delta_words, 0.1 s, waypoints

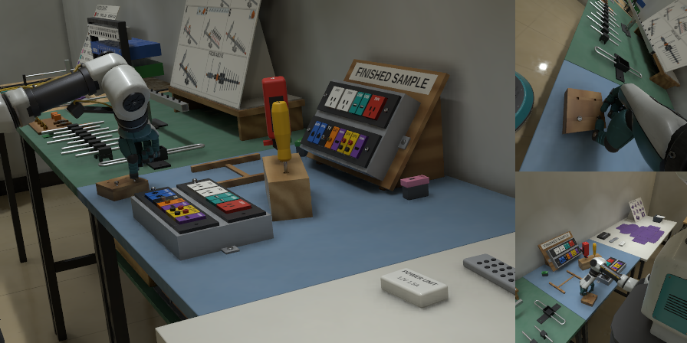R -293 426 1689, 0 100 0, -8 0 100, 7, tips 17 31 107, 18 63 108, 6 44 74, -10 40 66, -21 39 60. Base. Camera 455, -3 25 97, 99 10 0

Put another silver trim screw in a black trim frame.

R down 5 cw 1 close 1t500500500i500499500m500500499r500500500l500500500 B500500500
